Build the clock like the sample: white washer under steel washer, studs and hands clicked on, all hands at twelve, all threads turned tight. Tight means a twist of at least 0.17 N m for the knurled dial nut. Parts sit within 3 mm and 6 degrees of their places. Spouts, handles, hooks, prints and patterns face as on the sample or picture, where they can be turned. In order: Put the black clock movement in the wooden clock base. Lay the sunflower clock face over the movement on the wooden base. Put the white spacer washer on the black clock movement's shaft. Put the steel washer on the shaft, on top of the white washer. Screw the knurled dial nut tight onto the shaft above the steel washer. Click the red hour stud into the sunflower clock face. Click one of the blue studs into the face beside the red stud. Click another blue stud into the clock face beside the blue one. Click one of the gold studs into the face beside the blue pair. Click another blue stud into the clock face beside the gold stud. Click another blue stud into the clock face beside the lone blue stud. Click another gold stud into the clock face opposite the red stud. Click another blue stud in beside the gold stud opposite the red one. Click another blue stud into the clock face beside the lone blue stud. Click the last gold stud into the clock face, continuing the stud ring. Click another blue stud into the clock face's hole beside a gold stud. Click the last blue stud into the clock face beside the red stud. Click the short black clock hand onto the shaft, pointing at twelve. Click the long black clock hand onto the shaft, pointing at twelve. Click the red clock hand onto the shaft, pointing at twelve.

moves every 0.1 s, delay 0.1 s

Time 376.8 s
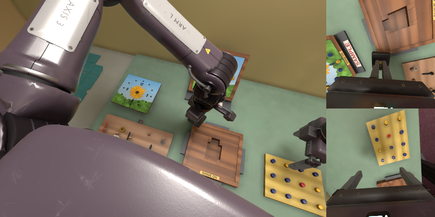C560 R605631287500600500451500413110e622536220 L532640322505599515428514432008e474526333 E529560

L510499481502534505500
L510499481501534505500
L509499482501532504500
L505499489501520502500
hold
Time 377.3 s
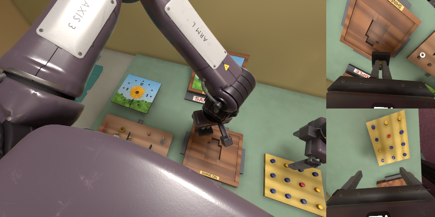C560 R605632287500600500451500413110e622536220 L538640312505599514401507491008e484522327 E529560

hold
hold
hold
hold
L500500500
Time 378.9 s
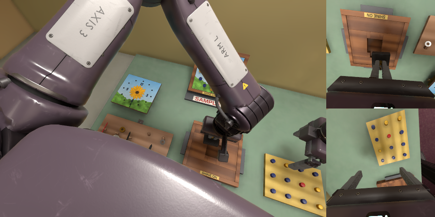C560 R605632287500600500451500413110e622536220 L546642300505599515406500535008e497523318 E529560

L507518486500501500500
L502516496
L499509500
L498502499
hold
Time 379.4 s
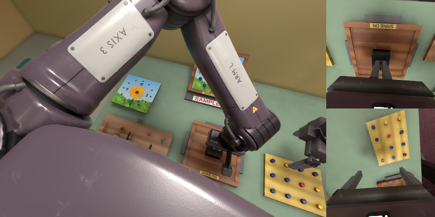C560 R605632287500600500451500413110e621536220 L548649295505599514407500537008e502528316 E529560

L499499499
L499500500501500499500
L498501499502499495500e498505504
L498502499503499492500e495511509
L498503499503500494500
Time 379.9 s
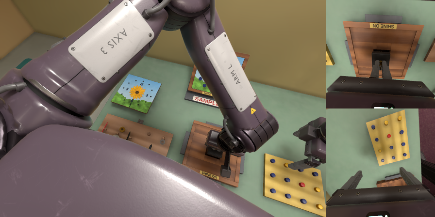C560 R605632287500600500451500413110e621536220 L548650295508598516407502536008e501529317 E529560

L498504500502500497500
L498503499501500498500
L498502499
L497501499
L495500498500500501500
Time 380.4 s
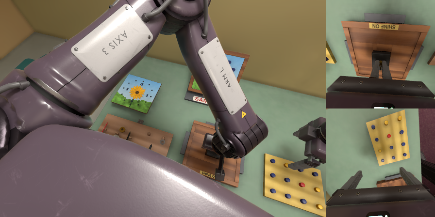C560 R605632287500600500451500413110e622536220 L548652295515597519407507536008e501531319 E529560

L496500499499500503500
L499501499497500505500
L500502499497500506500e501509502
L501503499497500505500
L501503500498500503500e500511503
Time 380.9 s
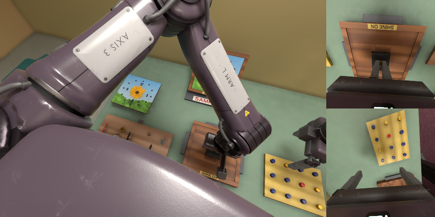C560 R605632287500600500451500413110e622536220 L548653295507598516407501536008e502534319 E529560

L500503500e498512505
L499502500
hold
hold
L499502500
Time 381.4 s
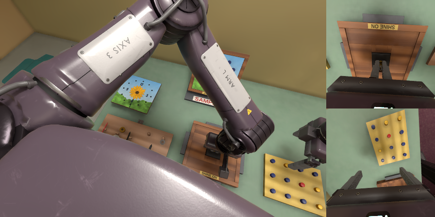C560 R605632287500600500451500413110e622536220 L548655295505599515407500536008e501537320 E529560

L499505500
L498505499
L498503499
L499501500
hold
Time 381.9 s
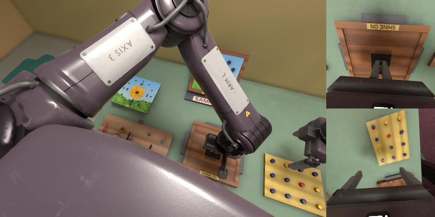C560 R605632287500600500451500413110e622536220 L548657295505599515407500536008e502539320 E529560

hold
L499500500500500500517
hold
hold
hold
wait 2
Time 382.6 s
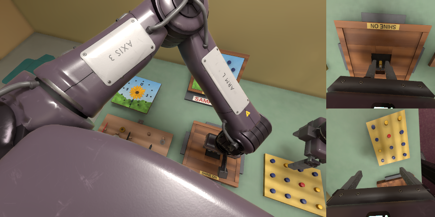C560 R605632287500600500451500413110e622536220 L548657295505599515407500536025e502539320 E529560

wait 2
L498490499500500500505
L498480499
L498474500
L499472500
L499475500
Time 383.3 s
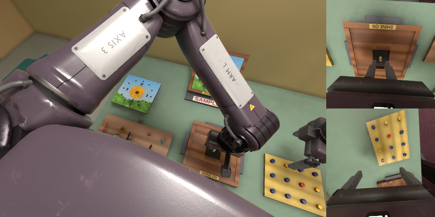C560 R605632287500600500451500413110e622536220 L548647295505599515407500536030e499532321 E529560

L499481499
L498489499
hold
hold
hold
B500501504
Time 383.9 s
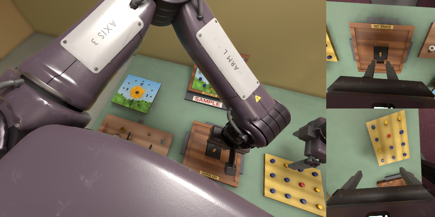C560 R605632287500600500451500413110e622536220 L548642295505599515407500536030e497528321 E529560

B500503517
B499506534
B498508550
B498510559
B498510563
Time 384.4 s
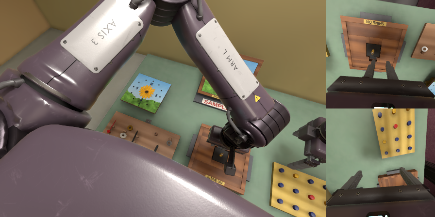C559 R605632288500600500451500413110e621536221 L547642295505599515407499536030e496528321 E529560

B497510561
B497509553
B498507540
B500504524
hold
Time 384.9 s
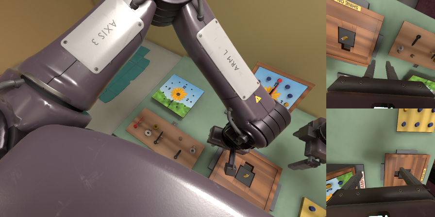C560 R606632287500600500451500413110e622536221 L548642294505599515407500536030e498528320 E529560

hold
hold
hold
hold
hold
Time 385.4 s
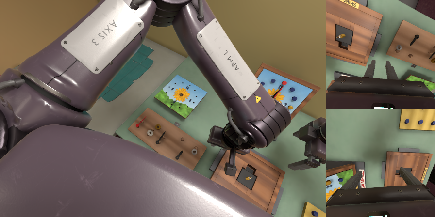C560 R605632287500600500451500413110e621536221 L548642295505599515407500536030e497528321 E529560

hold
hold
hold
hold
E494499
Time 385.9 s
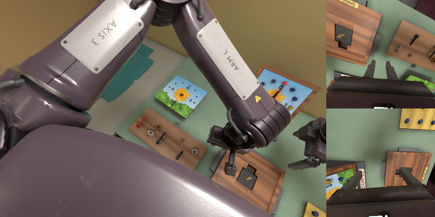C560 R605632287500600500451500413110e622536220 L548642295505599515407500536030e497528321 E529560

E473497
E442493
E415490
E403488
E414490
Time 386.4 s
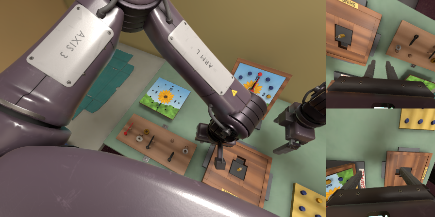C558 R588632312500600500474500403110e621537252 L531642305501599515401500511030e476529317 E515558

E442493
hold
hold
hold
hold
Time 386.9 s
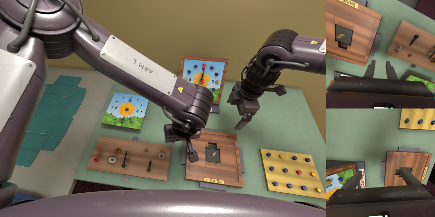C556 R566633332500600500500500400110e613537282 L512643310497599515401500486030e455529308 E500556

hold
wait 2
Le506491496
Le514479490
Le519475486
Le519476485
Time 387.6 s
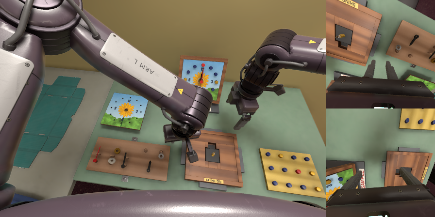C556 R565633332500600500500500400110e613537282 L512643310497599515401500485030e460522304 E500556

Le520479483
Le517483485
Re501509501
Re503516500
Re502516500
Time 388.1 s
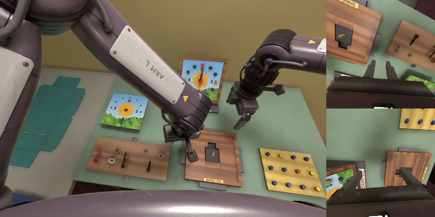C556 R565633332500600500500500400110e613539282 L512643311497599515401500485030e467515299 E500556

Re502515500
R494499500500500500460e500515503 L494499502500500500530
R483500502500500500460e493511511 L484499507
R470502504500500500460e484505520 L476499511500496499500
R459503506500501499500 L472499514500488498500
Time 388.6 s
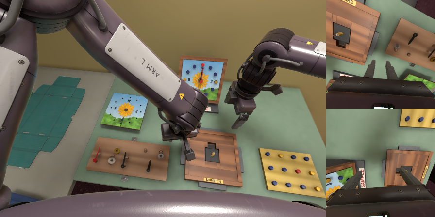C556 R562633333500600500500500400110e612546284 L509642312497599515401499485030e464514299 E500556

R451503508500503499500 L473499514500479496500
R448504508500503500464 L477499512500470495500
R447504508501503501500 L480498510500466495500
R447504508501504500500 L480498509500465495500
R446503508501504500500e454502526 L480499509500464495500e476506506
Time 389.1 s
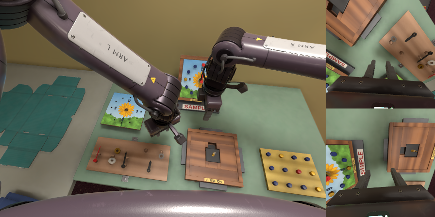C556 R534635338500600500495500400060e591549302 L495642320498599514421507439032e447516304 E500556

R445503508500504500500 L479499510499464496500
R446504508500504500500 L479499510499465496500
R446504508500503501500 L480499509500465495500
R446504509501503501500 L481499510500464496500
R446504508501504500500 L481499509499464496500
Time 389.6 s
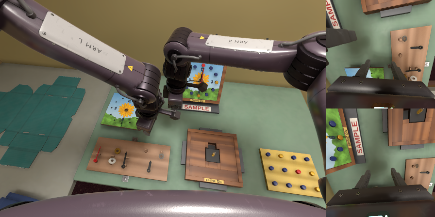C556 R504638343500600499487499401060e564552311 L484642326499599511479511403060e433520305 E500556

R451508507501503500500 L480498510500465496500
R458515505501502501500 L482498510500465496500e481506498
R469522502 L488496510500469498500e493501498
R484521498501501498500 L498494509500483500500e502499500
R495513496 Le507497501
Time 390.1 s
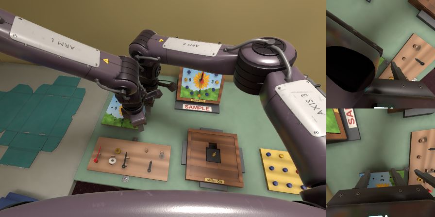C556 R484645348498600498484498401060e545556311 L473643330500600509542508410060e423523304 E500556

hold
hold
L506494502
hold
L504495498
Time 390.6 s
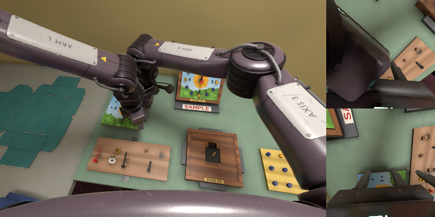C556 R483646348497600497484497401060e544557311 L473642331499600509544508410060e422522304 E500556

L499495488e492502499
R500502497503501497500 L490495477500502501500e478510496
L479497469e464518492
L469499471500498501500e455523486
L464500480500491500500e453524480
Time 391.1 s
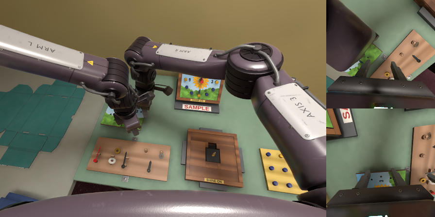C556 R482647347499600499483499401060e543557311 L468641322499600509543508410060e411526301 E500556

L465500490500482499500e457525477
L470499497499473498500e467518478
L474499503499467498500e479511483
L477499507499465498500
L478499510499465498500
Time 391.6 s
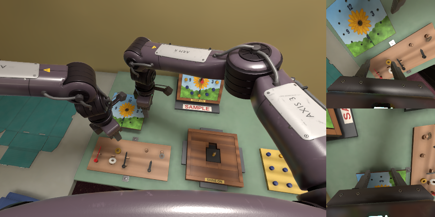C556 R483647347500600500483500401060e543557311 L448641318499600507579505439060e388538288 E500556

L479498514499465498500
L481498517499465498500
L485499519500465499500
L489498522500465499500e504501505
L492498523499465499500e508500509
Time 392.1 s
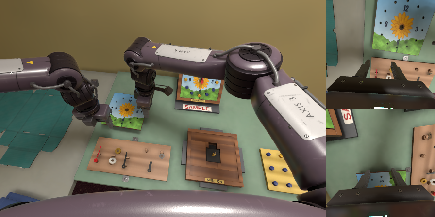C556 R483647347500600500483500401060e543557311 L438641327499600505600501496060e385540284 E500556

L495498524499465499500
L496498524500466499500
L497498525500466499500
L497498525500465499500e515500515
L497499525499464500500e515500515
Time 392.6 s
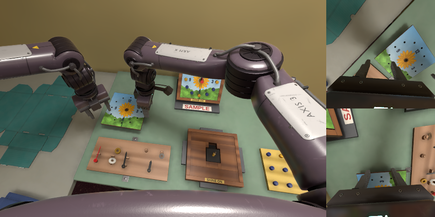C556 R483647347500600500483500401060e543557311 L435640340499600503581499559060e389541289 E500556

L498499525500465500500e517505516
L498503524500467500500e516508515
L497507523500470500500
L498512519500477499500
R501499498 L499518510500489500500
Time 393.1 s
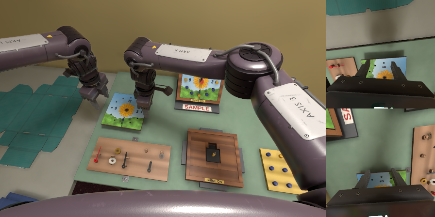C556 R483647347500600500483500401060e543557311 L433643356499600500524500597060e398546297 E500556

L500516503
L500507499
hold
hold
L501499499
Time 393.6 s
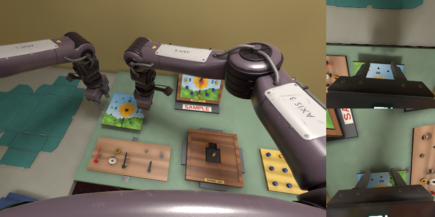C556 R483647347500600500483500401060e543557311 L432649358499600500519500598060e399548298 E500556

R501498499
R502494499
R502496499e499495499
R502509498e495497499
R502515498e492502499
